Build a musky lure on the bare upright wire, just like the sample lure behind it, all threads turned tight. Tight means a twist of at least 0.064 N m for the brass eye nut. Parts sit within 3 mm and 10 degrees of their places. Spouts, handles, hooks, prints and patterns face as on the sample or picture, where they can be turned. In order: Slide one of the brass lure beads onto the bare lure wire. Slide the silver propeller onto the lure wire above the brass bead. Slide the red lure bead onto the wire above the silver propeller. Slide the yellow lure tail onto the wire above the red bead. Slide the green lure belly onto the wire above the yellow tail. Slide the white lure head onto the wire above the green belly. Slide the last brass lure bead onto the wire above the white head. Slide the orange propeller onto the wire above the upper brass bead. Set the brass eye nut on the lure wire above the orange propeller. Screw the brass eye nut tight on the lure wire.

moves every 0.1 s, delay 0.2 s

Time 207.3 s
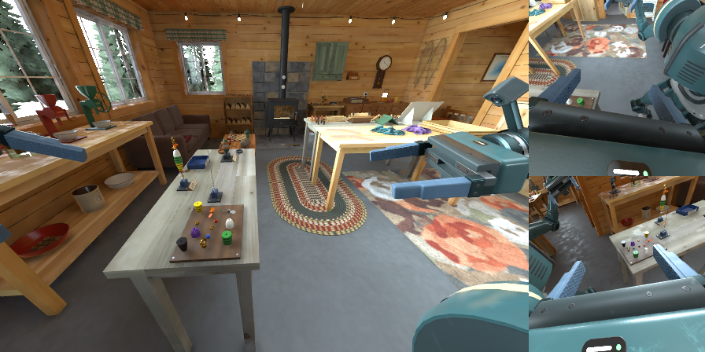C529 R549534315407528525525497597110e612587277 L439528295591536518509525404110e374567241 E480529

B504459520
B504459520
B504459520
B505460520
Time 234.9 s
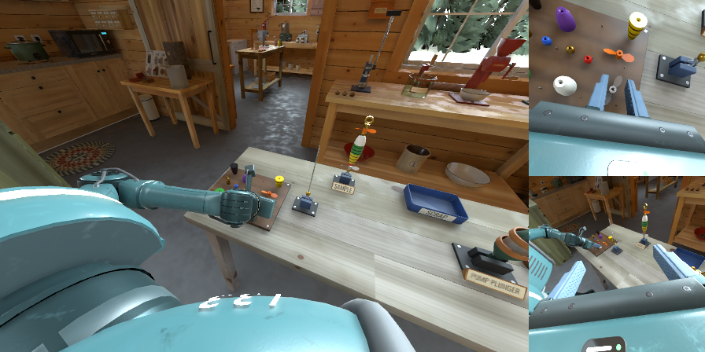C542 R597529252456528586589497546110e611583179 L500612344525572564593499464028e412570321 E528541

L498503500e502491504
hold
hold
L500500500500500500472
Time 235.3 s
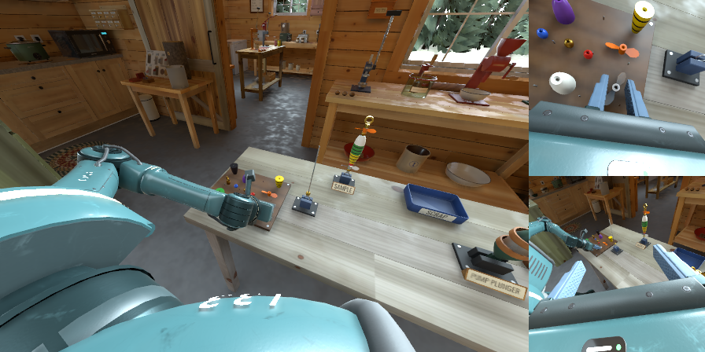C542 R597529252456528586589497546110e611583179 L500616344525573564593500464028e414561326 E528541

L500500500
hold
hold
hold
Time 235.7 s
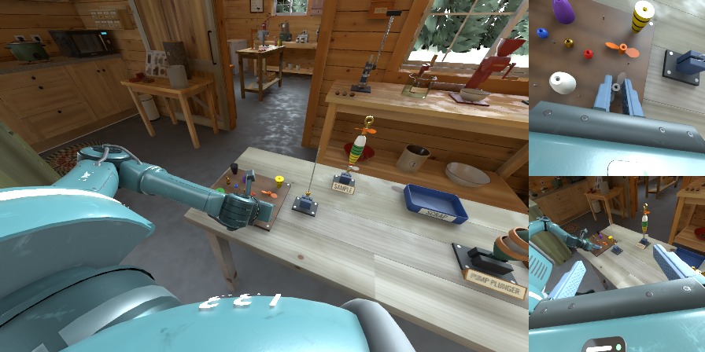C542 R597530252456528586589497546110e611583179 L500616344525573564593500464013e414561326 E528541

hold
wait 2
L501487500
L502473500500501500500
L504465501500505500500
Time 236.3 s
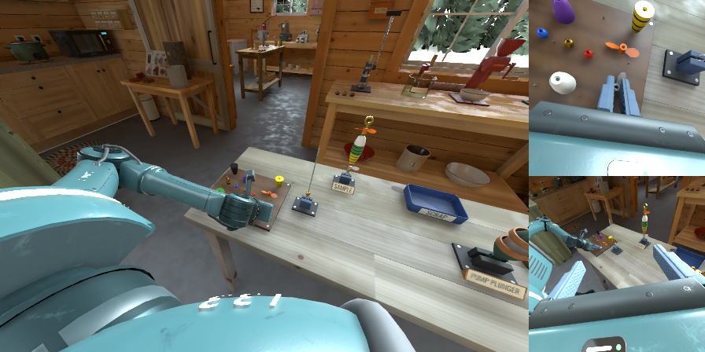C542 R597530252456528586589497546110e611583179 L500616344525573564593500464011e414561326 E528541

L507465502500509500500
L510469502500514500500
L513472501500517500500
L514474501500518500500
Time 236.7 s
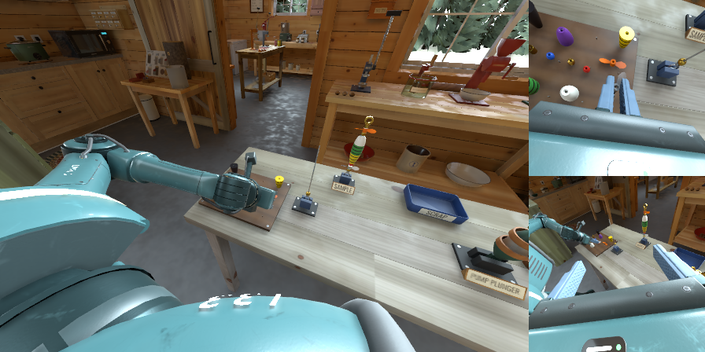C542 R597530252456528586589497546110e611583179 L502601344531573561589500455011e412555327 E528541

L514474501500518500500
L514475501500518500500e492485497
L513475501500518500500e495483498
L514475500500518500500e497487499
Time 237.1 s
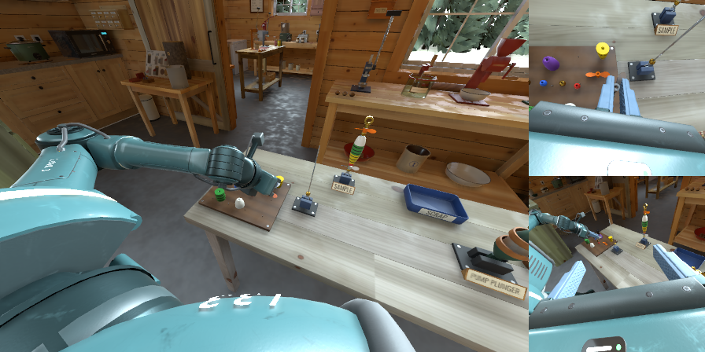C542 R597530252456528586589497546110e611583179 L508590344546573551574500433011e408549325 E528541

L514474500500518500500e499491500
L513474500500518499500e501490500
L513475500500518499500
L512474501500518500500
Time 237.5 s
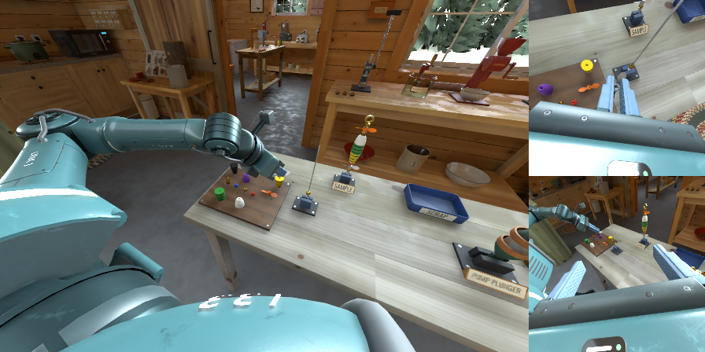C542 R597529252456528586589497546110e612582179 L514578345558573537554500416011e407542325 E528541

L513475500500518500500
L513475500500518500500
L512475499500518500500
L512474499500518500500
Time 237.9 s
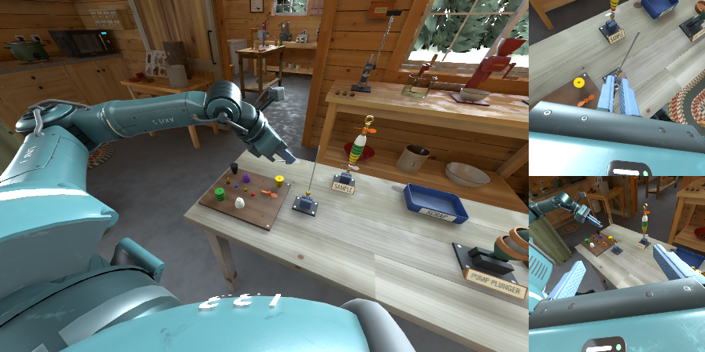C542 R597529252456528586589497546110e612582179 L519568345566573520530499404011e408539326 E528541

L511476499500518500500
L510480499500515500500
L507485500501511499500
L504492500501506500500
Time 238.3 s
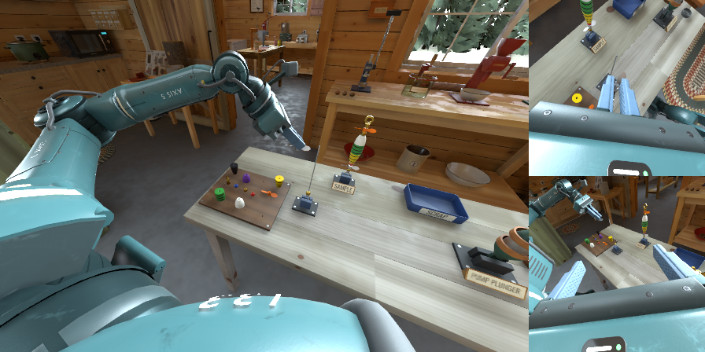C542 R597529252456528586589497546110e612582179 L524557344569573502504499400011e414537329 E528541

L501497500500502500500
hold
hold
hold
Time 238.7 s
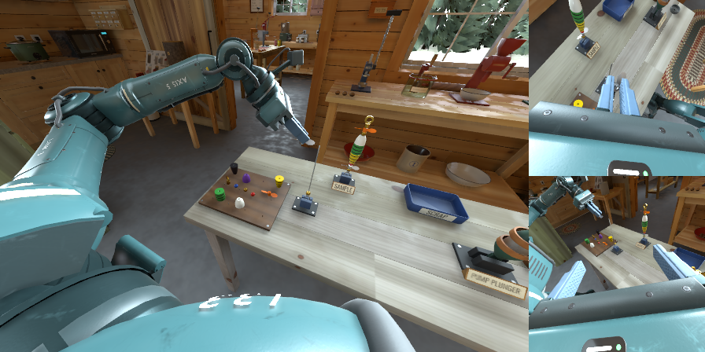C542 R597529252456528586589497546110e612582179 L525554344569573497496500400011e417536331 E528541

hold
L506501501
L513501503
L520500504
L523500505
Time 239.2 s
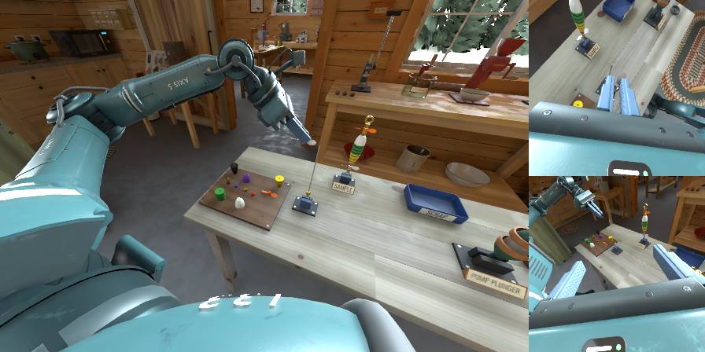C542 R597529252456528586589497546110e612582179 L527554344569572497496499400011e418536331 E528541

L522501505
L517502504
L510504503
L504505501
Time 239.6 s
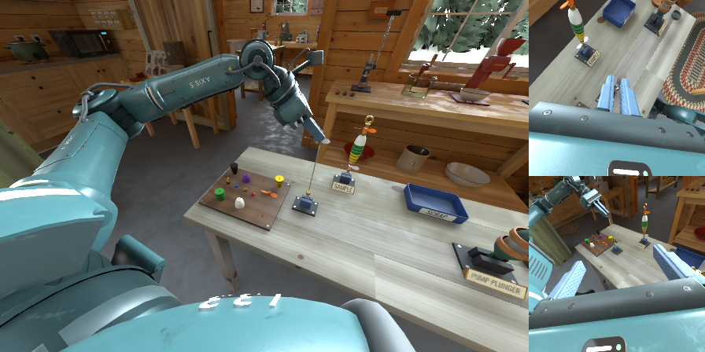C542 R597529252456528586589497546110e612582179 L536554346569573497496499400011e426536335 E528541

L501506500
L500506500
L500507500
L500507500
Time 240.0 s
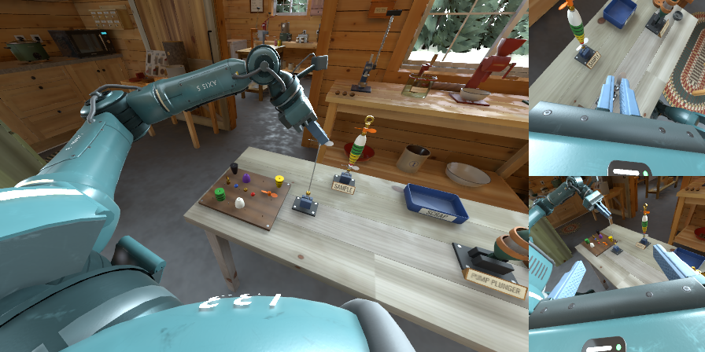C542 R597529252456528586589497546110e612582179 L538557347569572497496499400011e429537336 E528541

hold
hold
hold
L500512500e497500499
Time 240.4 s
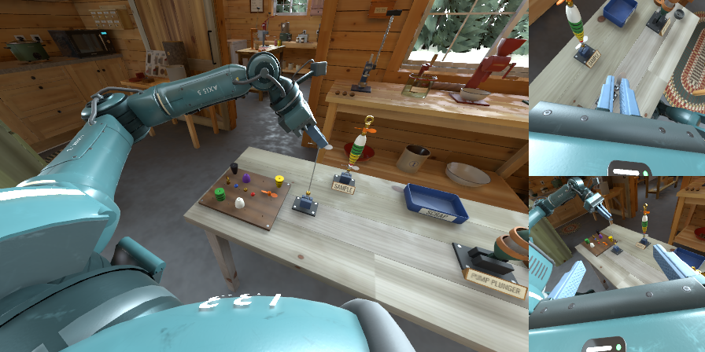C542 R597529252456528586589497546110e612582179 L538559347569572497496499400011e428538336 E528541

L500526500e496506499
L500535500
L500539500
L500541500
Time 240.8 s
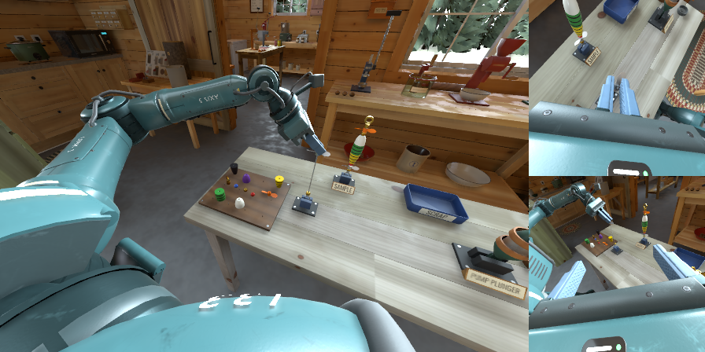C542 R597529252456528586589497546110e611583179 L538566347569572497496499400011e427539335 E528541

L500541500
L499541500
L499540500
L500535500
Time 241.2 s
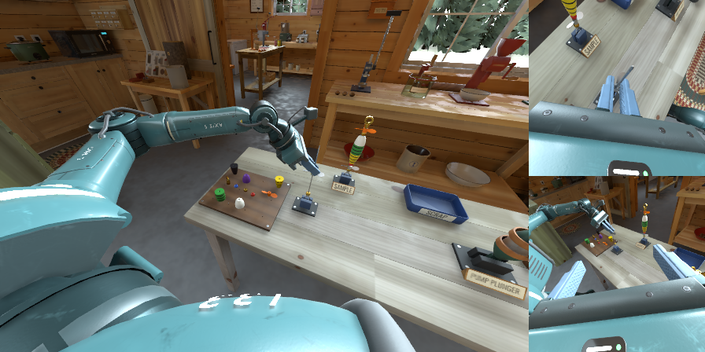C542 R597530252456528586589497546110e611583179 L538584347569572497496499400011e426546335 E528541

L500530500
L500521500
L500513500
L500506500
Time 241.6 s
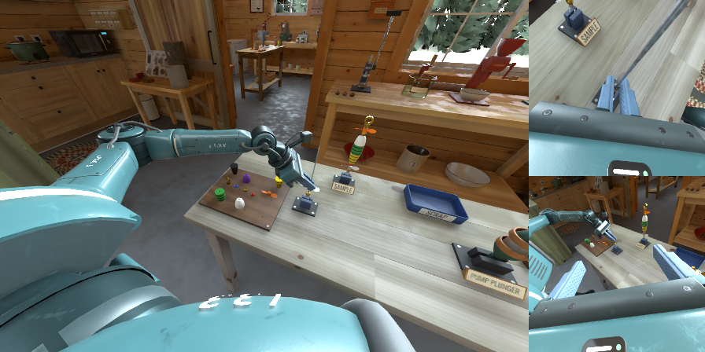C542 R597530252456528586589497546110e611583179 L538598347569572497496499400011e426552334 E528541

hold
hold
L500500500500500500517
hold
hold
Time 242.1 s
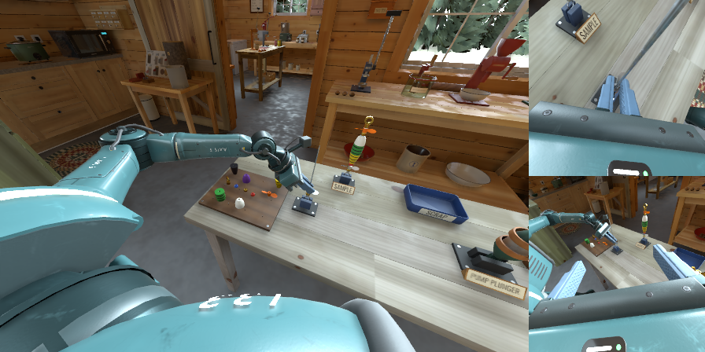C542 R597530252456528586589497546110e611583179 L538600347569572497496499400011e426554334 E528541

hold
hold
hold
hold
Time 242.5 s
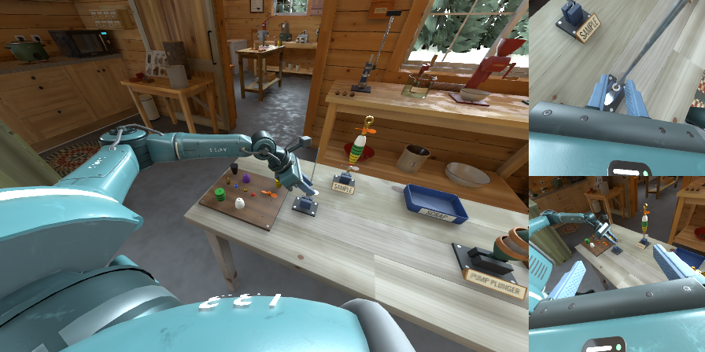C542 R597530252456528586589497546110e611583179 L538600347569572497496499400028e426554334 E528541

hold
L490493500
L479486501
L467483503500497500500
L461486505500494500500e464486484
L458496509500490500500
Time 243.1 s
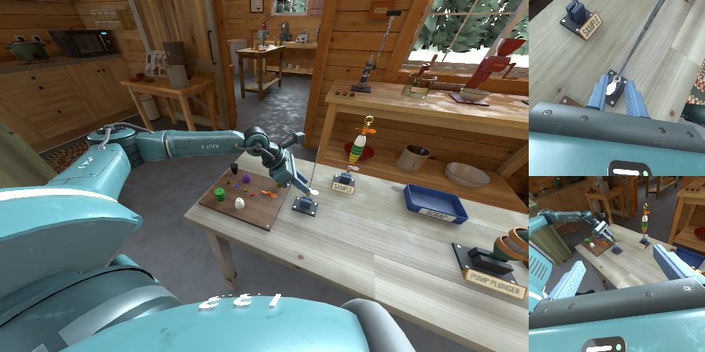C542 R597530252456528586589497546110e611583179 L532596347569572497497499400028e422553332 E528541

L459505512500486500500
L459511513499483500500
L459511513499483500500
L458512513500483500500
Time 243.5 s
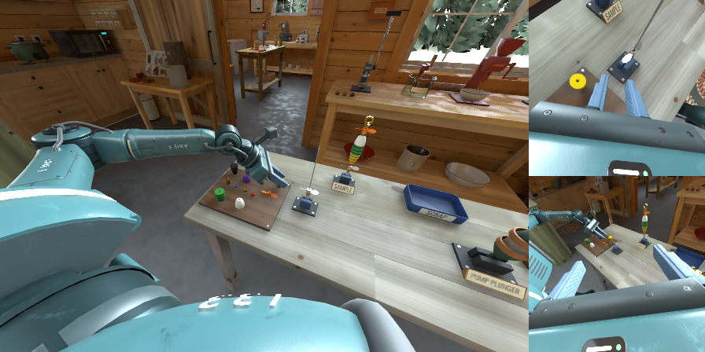C542 R597529252456528586589497546110e611583179 L514595351569572509514500401028e407548324 E528541

L460511512500484500500
L467509510500487500500
L476506508500490500500
L487504505500494500500
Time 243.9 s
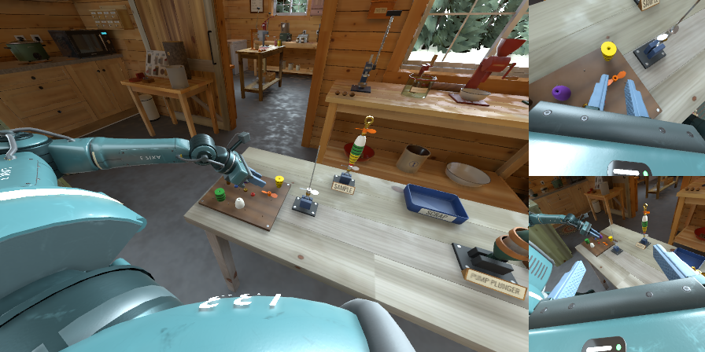C542 R597529252456528586589497546110e611583179 L497600357565572525538499407028e395546314 E528541

L495502501
hold
hold
L501512500500500501494
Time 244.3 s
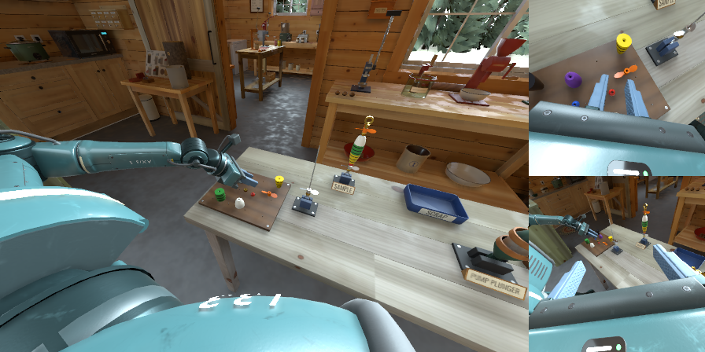C542 R597529252456528586589497546110e611583179 L492602359563572530544499410028e391545310 E528541

L501525500
L500531500
L500529500
L500522500
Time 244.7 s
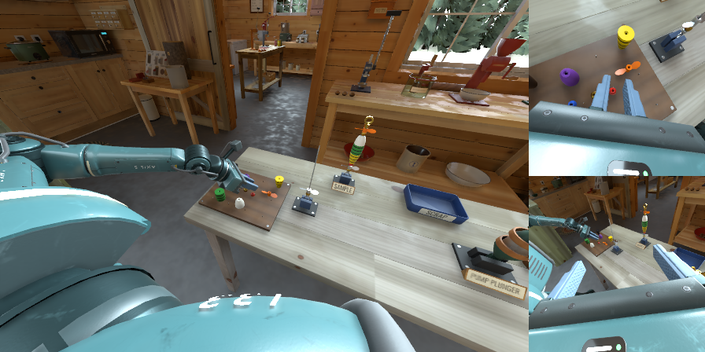C542 R597529252456528586589497546110e611583179 L492608358562573530544499410022e392547311 E528541

L500514500
L500506500
hold
hold
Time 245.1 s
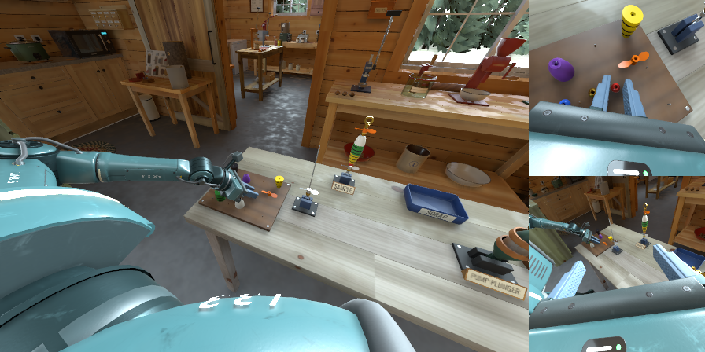C542 R597529252456528586589497546110e611583179 L493617358562572530544499410022e394549313 E528541

L500500500
hold
L500500500500500500478
hold
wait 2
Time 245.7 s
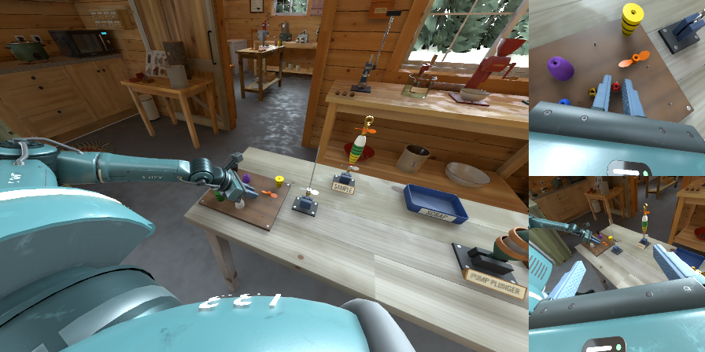C542 R597529252456528586589497546110e611583179 L492617358562572530544499410015e394550313 E528541

hold
hold
L501485500
L503470499
L510458495500501500500
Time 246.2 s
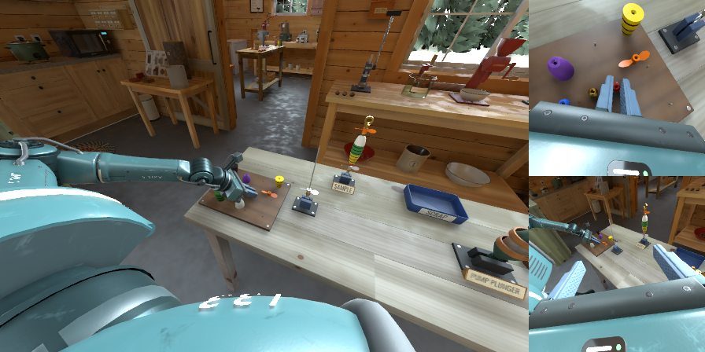C542 R597529252456528586589497546110e611583179 L492616358562573530545499410013e394550313 E528541

L519453493500503500500
L526453491500504500500e508492511
L530455489500504500500
L532456487500504500500
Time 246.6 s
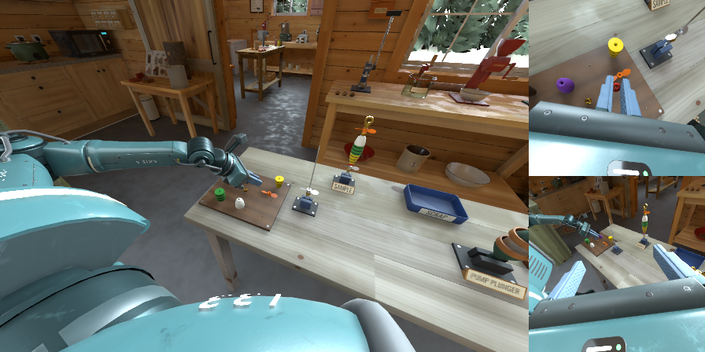C542 R597529252456528586589497546110e611583179 L498598356563572529542499409013e394547313 E528541

L532456487500504500500
L532456488500504500500
L531456488500504500500
L531456488500504500500
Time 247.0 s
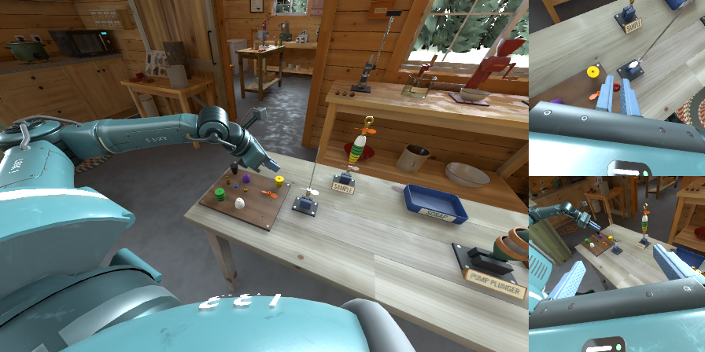C542 R597530252456528586589497546110e611583179 L511579351564573525537500407013e401544320 E528541

L531457488500504500500e530484519
L526464490500503499500e528484515
L519473493500502500500e519487510
L510485496
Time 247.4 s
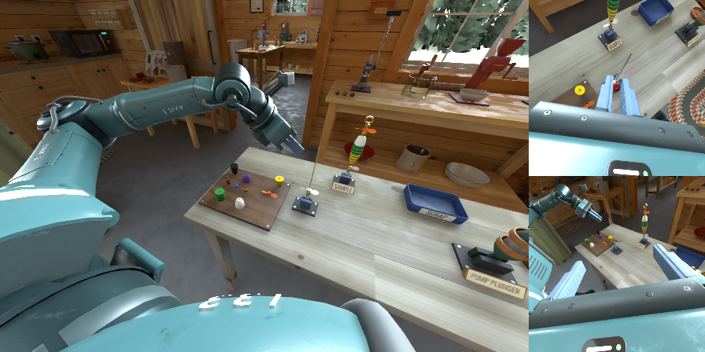C542 R597529252456528586589497546110e611583179 L524560346565573521531500405013e414539329 E528541

hold
hold
hold
hold
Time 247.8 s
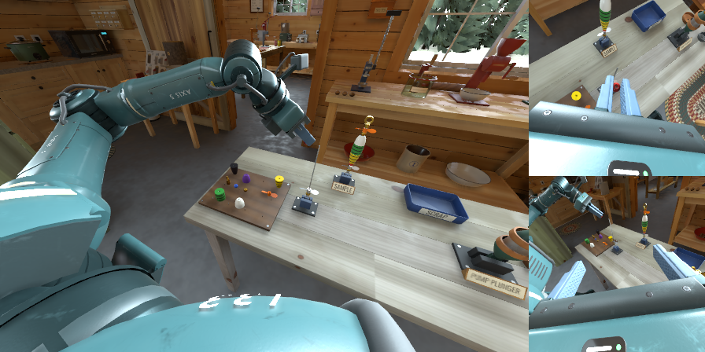C542 R597529252456528586589497546110e611583179 L528555344565573521530500405013e419535332 E528541

L505500502
L511500503
L516501505
L518501506
L517501506
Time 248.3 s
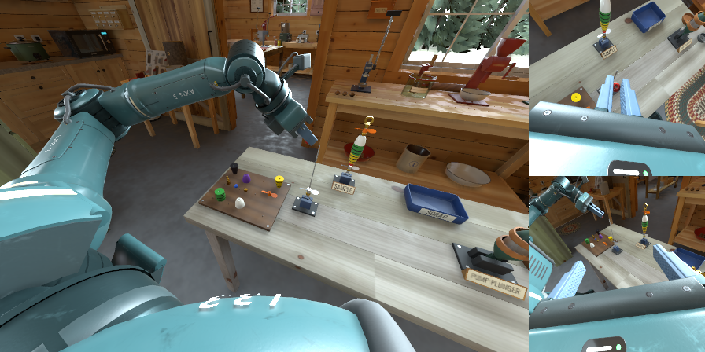C542 R597529252456528586589497546110e612583179 L530555345565573520530500405013e422535333 E528541

L514502504
L508504503
L503505502
L501506500
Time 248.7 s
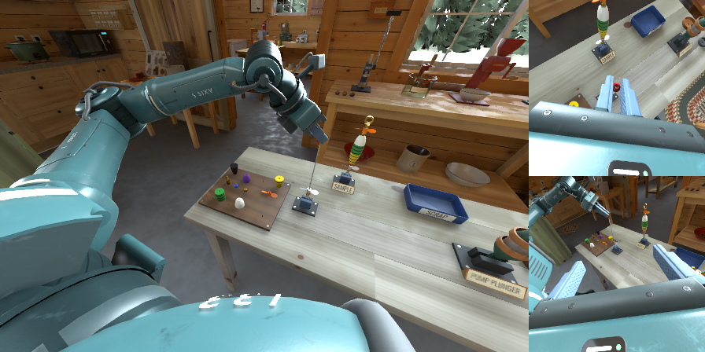C542 R597529252456528586589497546110e611583179 L537556347565573520530500405013e428535335 E528541

L500506499
L500506500
L500506501
L500504500
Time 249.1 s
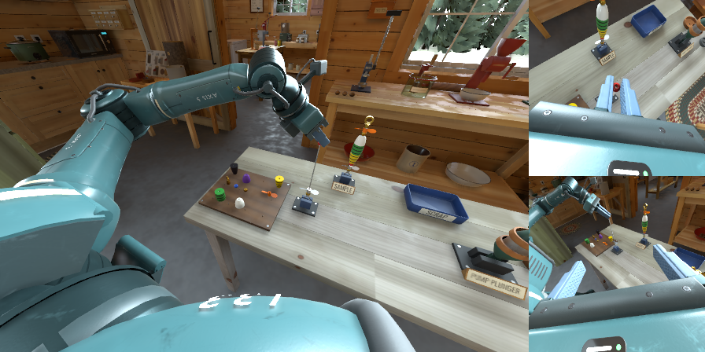C542 R597529252456528586589497546110e611583179 L538558347565573521530500405013e429536336 E528541

hold
hold
hold
L500515500
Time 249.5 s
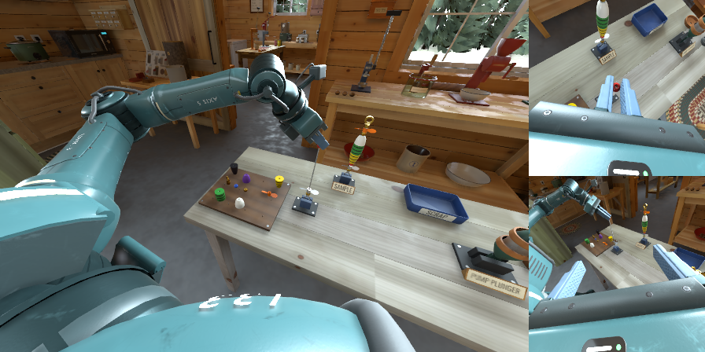C542 R597529252456528586589497546110e611583179 L538560347565573521530500405013e429537336 E528541

L500530500
L500541500
L500543500
L500546500e496517498
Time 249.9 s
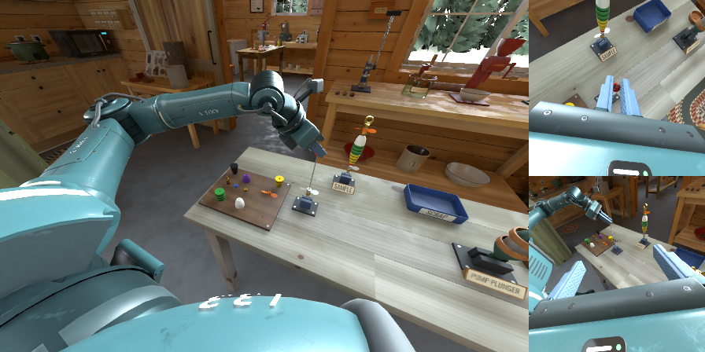C542 R597529252456528586589497546110e611583179 L538568347565573521530500405013e428540335 E528541

L500545500e497516498
L500542500e498517498
L500537500e499516498
L500527500
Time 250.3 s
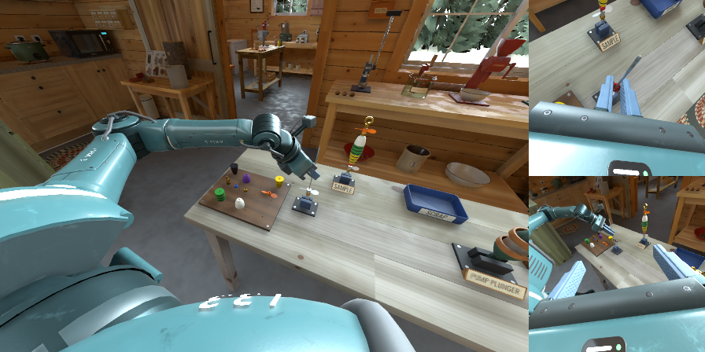C542 R597530252456528586589497546110e611583179 L538587347565573520530500405013e427547335 E528541

L500516500
L500507500
hold
hold
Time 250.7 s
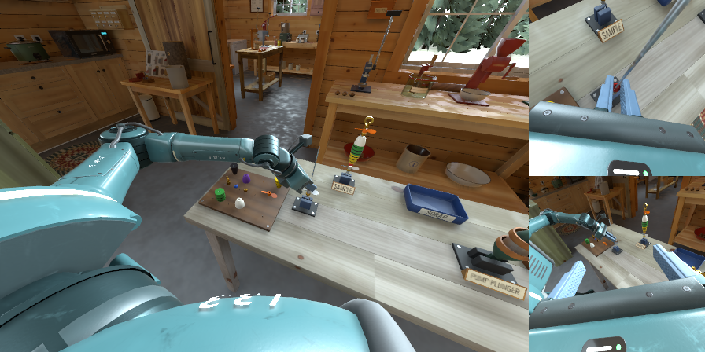C542 R597530252456528586589497546110e611583179 L538598347565573521530500405013e427553334 E528541

hold
L500500500500500500515
hold
hold
hold
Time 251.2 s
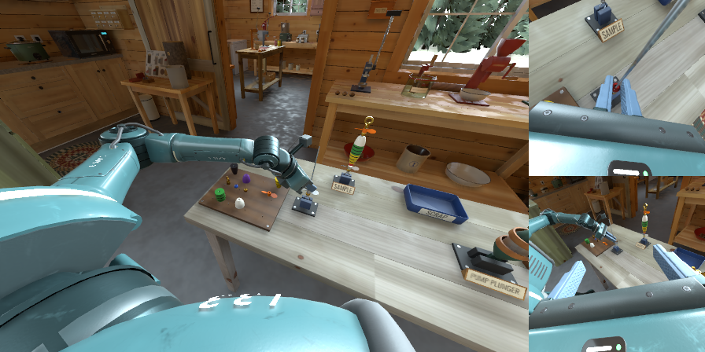C542 R597530252456528586589497546110e611583179 L538598347565573521530500405019e427553334 E528541

hold
hold
L490497496500500500518
L479494494
L470494501500497500500
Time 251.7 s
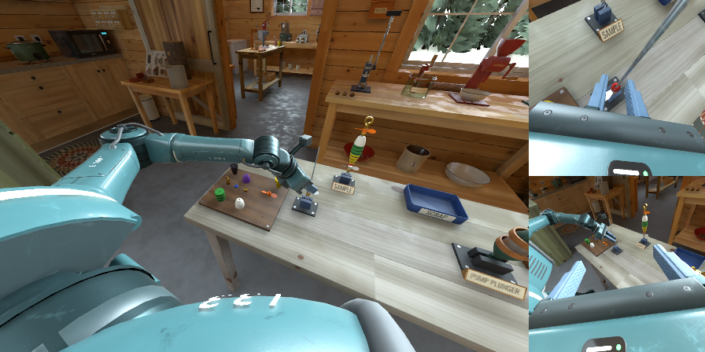C542 R597530252456528586589497546110e611583179 L538598347565573521530500405028e427553334 E528541

L469496511500493499500
L474500524500489499500
L479503534500486499500
L482505540501484499500
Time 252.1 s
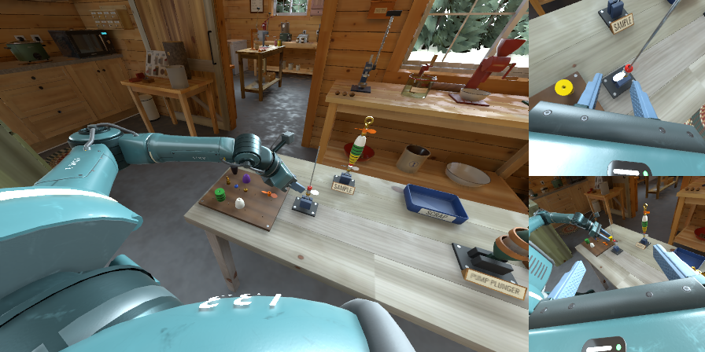C542 R597530252456528586589497546110e611583179 L526596349564572525537500407046e416551330 E528541

L483505539501485499500e496499498
L486504531501488499500
L490502523500491499500
L495502512500495500500
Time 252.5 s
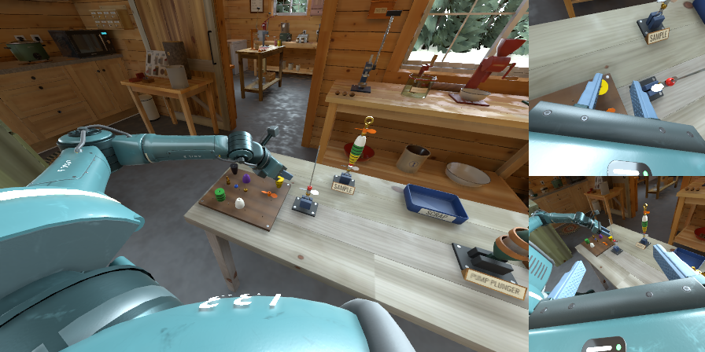C542 R597530252456528586589497546110e611583179 L518598366558571539556500417046e413552328 E528541

hold
hold
hold
hold
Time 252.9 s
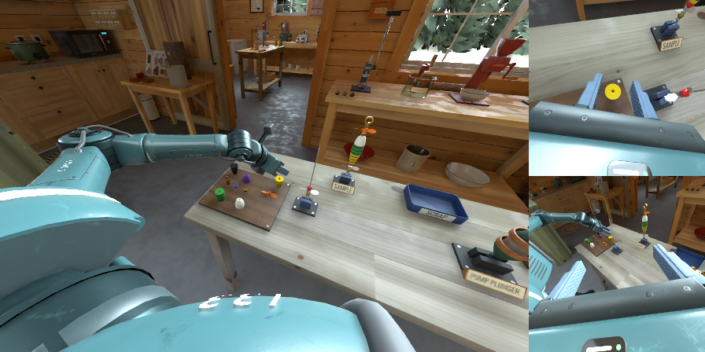C542 R597530252456528586589497546110e611583179 L516598370556571543561500421046e413552328 E528541

L500510500
L500520500
L500524499
L500521500
L499516500
